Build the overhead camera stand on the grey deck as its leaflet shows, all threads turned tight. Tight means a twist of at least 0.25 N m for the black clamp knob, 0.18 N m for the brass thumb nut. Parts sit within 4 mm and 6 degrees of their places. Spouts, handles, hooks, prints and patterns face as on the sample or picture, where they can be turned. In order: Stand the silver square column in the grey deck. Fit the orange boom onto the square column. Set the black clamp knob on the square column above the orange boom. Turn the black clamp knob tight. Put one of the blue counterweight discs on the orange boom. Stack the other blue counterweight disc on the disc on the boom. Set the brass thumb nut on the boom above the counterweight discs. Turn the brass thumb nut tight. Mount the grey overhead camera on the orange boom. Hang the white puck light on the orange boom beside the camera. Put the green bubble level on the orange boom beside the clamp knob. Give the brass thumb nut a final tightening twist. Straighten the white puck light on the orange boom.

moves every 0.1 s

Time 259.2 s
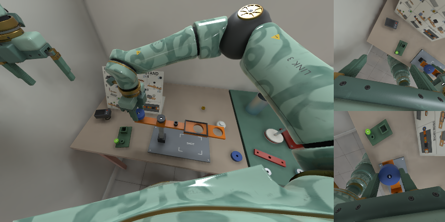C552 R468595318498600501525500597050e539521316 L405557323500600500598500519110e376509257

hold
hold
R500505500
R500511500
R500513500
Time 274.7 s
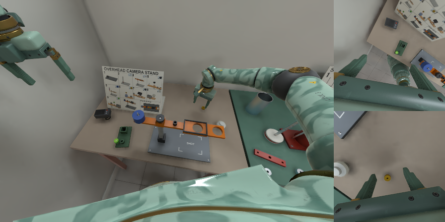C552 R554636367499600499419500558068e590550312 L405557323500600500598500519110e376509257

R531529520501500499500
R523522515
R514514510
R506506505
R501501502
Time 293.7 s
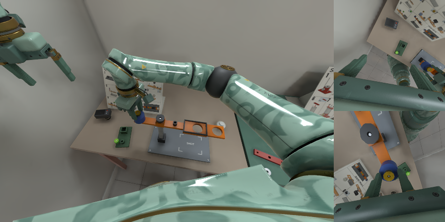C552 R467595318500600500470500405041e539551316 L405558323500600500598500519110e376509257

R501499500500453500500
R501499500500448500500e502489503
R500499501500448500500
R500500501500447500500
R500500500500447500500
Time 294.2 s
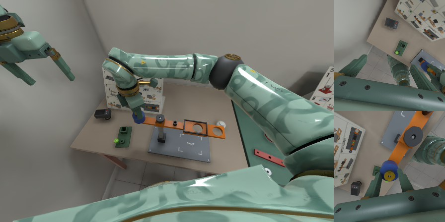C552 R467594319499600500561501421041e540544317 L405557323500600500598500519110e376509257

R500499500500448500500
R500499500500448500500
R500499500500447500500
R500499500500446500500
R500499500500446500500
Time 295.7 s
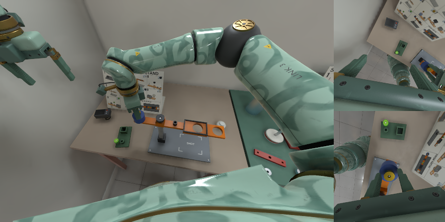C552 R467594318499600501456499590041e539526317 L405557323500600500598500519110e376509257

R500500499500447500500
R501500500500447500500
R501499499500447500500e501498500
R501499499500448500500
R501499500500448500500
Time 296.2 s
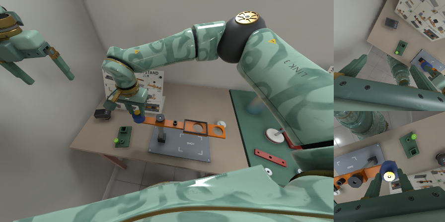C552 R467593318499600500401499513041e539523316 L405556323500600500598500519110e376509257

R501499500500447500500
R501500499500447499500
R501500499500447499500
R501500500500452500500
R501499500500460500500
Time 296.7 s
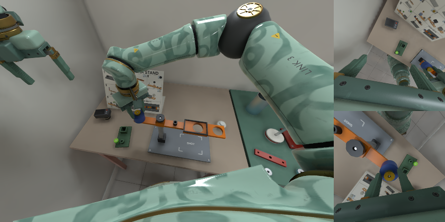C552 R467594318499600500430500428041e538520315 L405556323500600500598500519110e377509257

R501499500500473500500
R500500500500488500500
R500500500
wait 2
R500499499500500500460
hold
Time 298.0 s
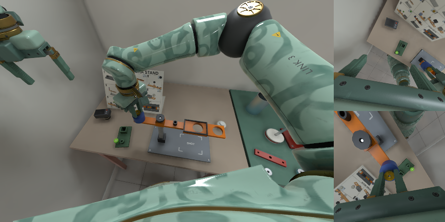C552 R467593318499600500444500417024e538519315 L405556323500600500598500519110e376509257

R501500500500512500500
R500500500500532500500
R500500499500547500500
R500500499500552500500
R500500499500553500500
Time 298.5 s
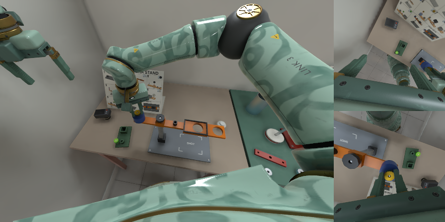C552 R467593318499600500404499473024e538520315 L405556323500600500598500519110e376509257

R500500500500553500500
R500500500500553500500e502509502 Le499500500
R500500500500552500500
R500500499500553500500
R500500499500553500500
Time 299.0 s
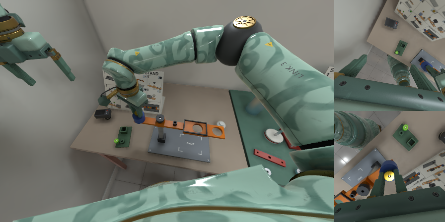C552 R467594318500600500424499565024e539525317 L405557323500600500598500519110e376510257

R500500500500553500500
R500500500500553500500
R500500499500552500500
R500500499500552500500
R501500500500553500500e504512502
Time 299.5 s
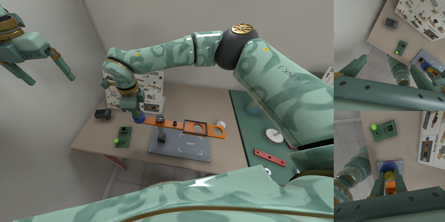C552 R467594318500600500511500599024e539528317 L405557323500600500598500519110e376510257

R501500500500553500500
R500500499500552500500
R500501499500552500500
R501501499500553500500
R501500500500553500500
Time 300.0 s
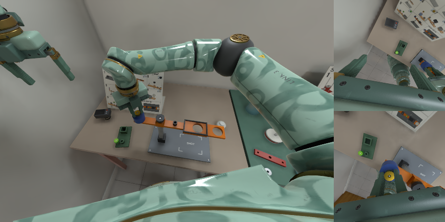C552 R467594318500600500589500546023e540533318 L405557323500600500598500519110e376509257

R501501500500553500500
R501501500500553500500
R501501499500552500500e502515500
R501501499500552500500
R501501499500553500500
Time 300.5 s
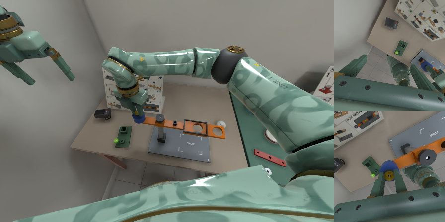C552 R467594318499600500588501452023e540539318 L405557323500600500598500519110e376509257

R500501499500553500500
R500501499500553500500
R500501499500552501500
R501500499500553501500
R500501499500553501500e499517497
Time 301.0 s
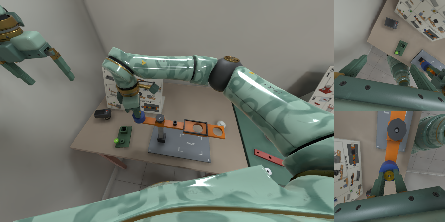C552 R468594318499600500509501400023e540546317 L405557323500600500598500519110e376509257

R500501499500548500500
R500501499500540500500
R500501499500527500500
hold
hold
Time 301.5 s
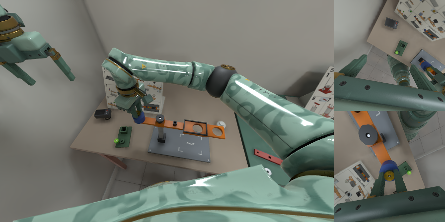C552 R467594318500600500459500409023e539551316 L405557323500600500598500519110e376510257

R500500499500500500500
hold
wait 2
R500500499500499500517
hold
hold
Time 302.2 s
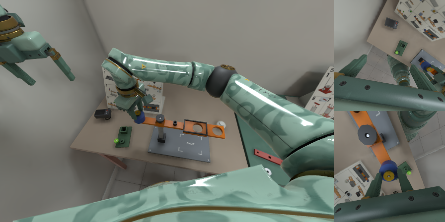C552 R467595318500600500459500409040e539551316 L405557323500600500598500519110e376510257

hold
R501500500500497500500
R501500500500478500500
R501499500500458500500
R500499500500449500500
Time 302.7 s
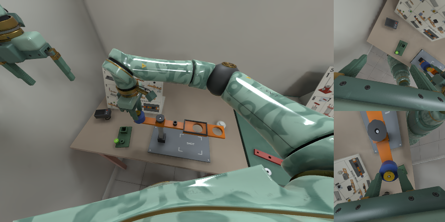C552 R467595318500600500490500401040e540549316 L405557323500600500598500519110e376510257

R500499500500447500500
R500500500500447500500
R501500500500447500500
R501499500500447500500e501490501
R500499500500447500500
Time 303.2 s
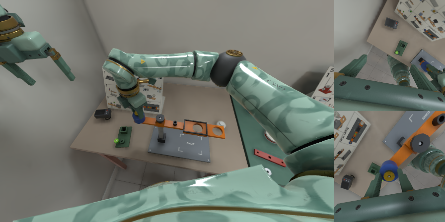C552 R467595318499600500577501436040e541542317 L405557323500600500598500519110e376510257

R500500500500447500500
R500500500500447500500
R500499500500447500500
R500499500500447500500
R500499499500447500500
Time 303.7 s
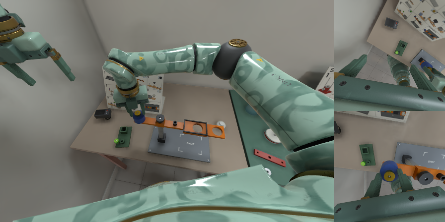C552 R467595319499600500596501529040e540535318 L405557323500600500598500519110e376510257

R500500499500447500500
R500499500500447500500
R500499500500446500500e499492499
R500499499500446500500
R500500498500446500500
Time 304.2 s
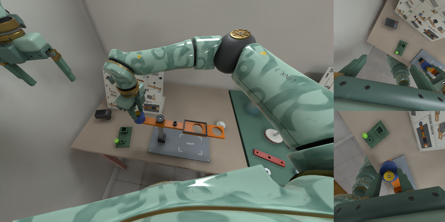C552 R467595319500600500528500596040e539530317 L405558323500600500598500519110e376510257

R500500499500447500500
R500499500500447500500
R501500499500447500500
R500499499500447500500
R501499499500447500500e501497500
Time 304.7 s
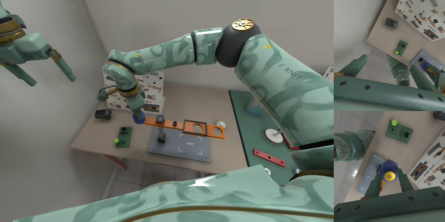C552 R467596318500600501436499576040e538526317 L405558323500600500598500519110e376510257

R501499500500447500500
R501500500500447500500
R500499500500447500500
R500499499500447500500
R500499499500448500500
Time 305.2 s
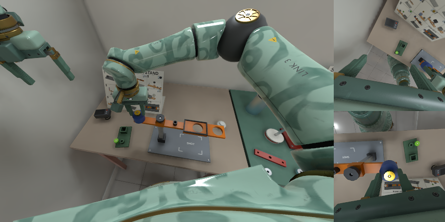C552 R467594318499600500401499488040e538522316 L405557323500600500598500519110e376509257

R501500500500455500500
R501500500500466500500
R501499500500481500500
hold
hold
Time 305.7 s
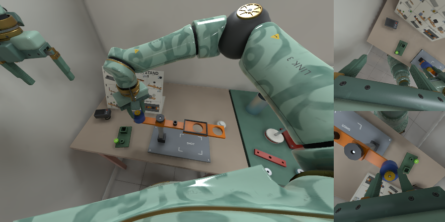C552 R467594318499600500420499440040e538520316 L405557323500600500598500519110e376509257

hold
R500500499500500500460
hold
hold
hold
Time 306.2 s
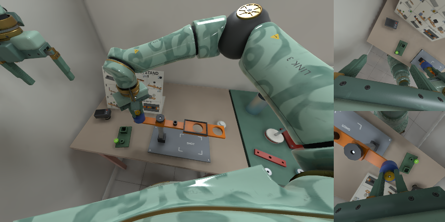C552 R467594318499600500420499441025e538520316 L405557323500600500598500519110e376509257

R500500500500512500500
R500500500500534500500
R500500500500549500500
R500500500500554500500
R500500500500555500500
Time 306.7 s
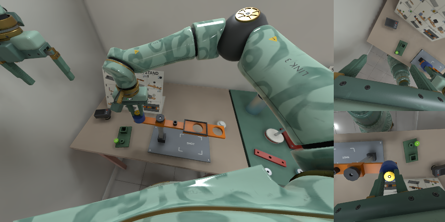C552 R467594318499600500400499509025e538522316 L405557323500600500598500519110e376509257

R500500499500555500500e501509502 Le500500501
R500500499500554500500
R500500500500554500500
R500500500500554500500
R500500500500555500500
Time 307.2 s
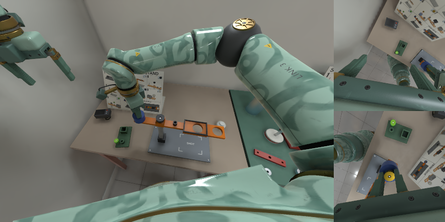C552 R467595318500600501454499589025e539526317 L405557323500600500598500519110e376510257

R500500500500554500500
R500500500500555500500
R500500499500555500500
R501500499500554501500e504513502
R501500499500554501500
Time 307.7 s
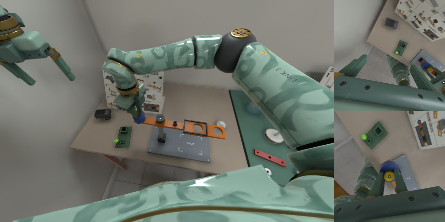C552 R467595318499600501551500586025e539530317 L405557323500600500598500519110e376510257

R500500500500555501500
R500501500500555500500
R500501500500555500500
R501500499500554501500
R501500499500554501500
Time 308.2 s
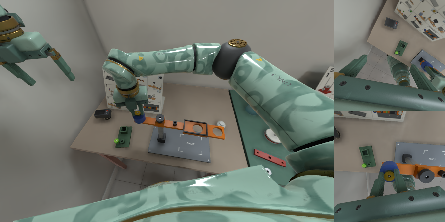C552 R467595319499600501600500502025e540536318 L405557323500600500598500519110e376510257

R501500499500550501500
R500500499500542500500
R500500499499529500500
R500500499499513500500
hold
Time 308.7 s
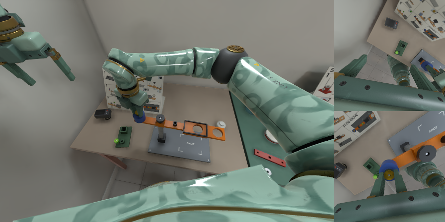C552 R467595319500600501588501452023e540539317 L405557323500600500598500519110e376510257

hold
R501500499500501500500
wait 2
R501500499500519500500e500510499
R501500499500536500500
R501501499500538501500
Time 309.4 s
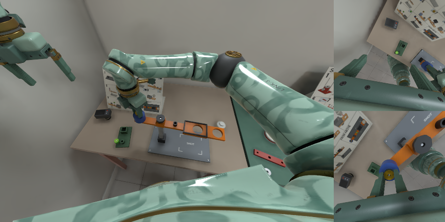C552 R467595319500600501569501427023e540542317 L405558323500600500598500519110e376510257

R501501499500531500500
R501501499499518500500
R501501499499508500500
hold
hold
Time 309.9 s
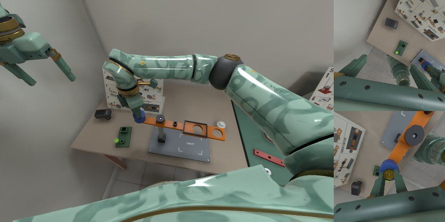C552 R467595319499600501553501415024e540544317 L405558323500600500598500519110e376510257

R502500498500502500519
hold
hold
R500500500
hold
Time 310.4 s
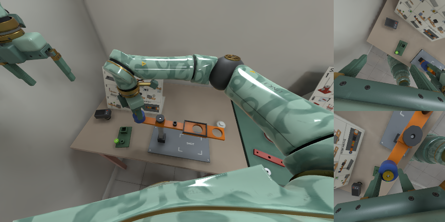C552 R467595319499600501552501414043e541545317 L405558323500600500598500519110e376510257

hold
R500495499
R501488499
R504485501
R510486505
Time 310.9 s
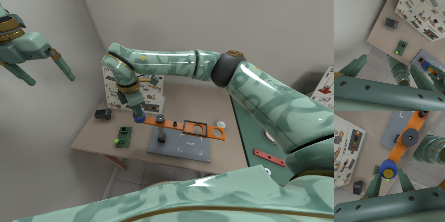C552 R469591319499600501552501414043e541542318 L405558323500600500598500519110e376510257

R519491511
R531498518
R540505522
R543510523499501499500
R544513523
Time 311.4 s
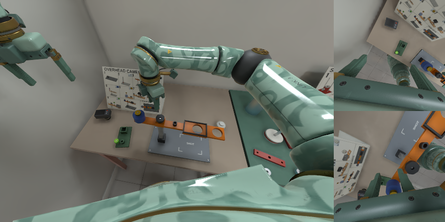C552 R487592330499600500551500414043e557541319 L405558323500600500598500519110e376510257

R544515522
R544517521
R544518518
R545521516
R544523513
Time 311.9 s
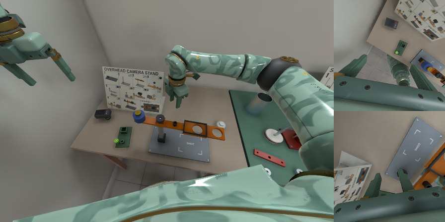C552 R511603340500600500551500414043e578546317 L405558323500600500598500519110e376510257

R543525510
R543526509
R542526509
R538524508
R531520507
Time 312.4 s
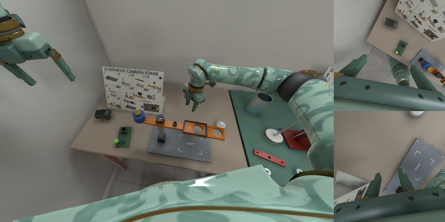C552 R532616345500600500551500414043e594551310 L405558323500600500598500519110e376510257

R521514505
R511507502
R504502500
R501500500
hold
hold
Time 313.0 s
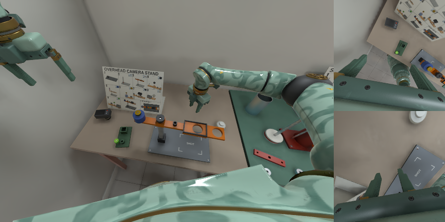C552 R537619346500600500551500414043e597553307 L405558323500600500598500519110e376510257

B500500496
B500500484
R500500499499500500500 B500500466
R501500500 B500500450
B501499440
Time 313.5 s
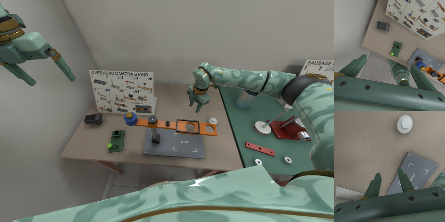C552 R537619346500600499551499414043e595552310 L405558323500600500598500519110e375510254

B501499435
B500499433
B500500438
B500500450
B500500465
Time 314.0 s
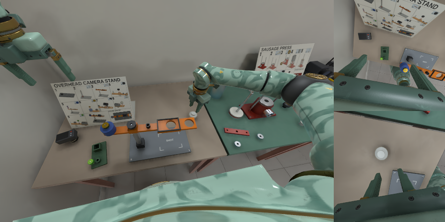C552 R536619346500600499551500414043e595552309 L405557323500600500598500519110e375510256

B500500482
hold
hold
hold
hold
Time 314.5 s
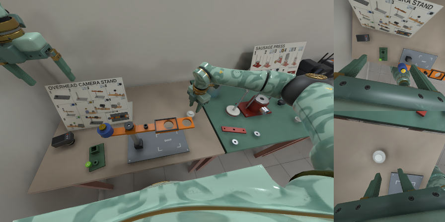C552 R537619346500600499551499414043e597552308 L405558323500600500598500519110e376510257

L496507498500503500463
L489517497500506500500
L481529495500511500500
L475538493500515500500
L472544492500520500500
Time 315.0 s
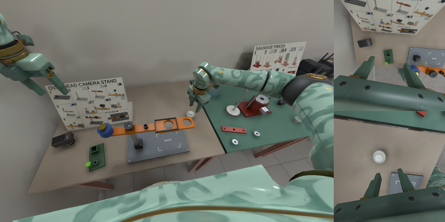C552 R537619346500600499551499414043e597552307 L396572321500600500600500500073e372518254

L471546491500523500500
L471546491501525501500
L471546492501526501500
L471546492500527501500
L471546492500527500500
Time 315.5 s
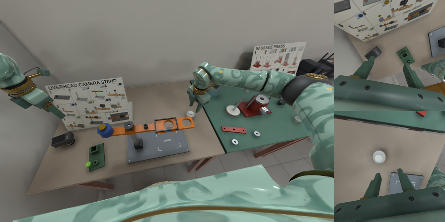C552 R537619346500600499551499414043e597552308 L381597317500600499589500454073e366533247

L471546492501527500500
L471546492501527501500
L471546492501526501500
L471546492500524500500
L472544492500521500500e502514501
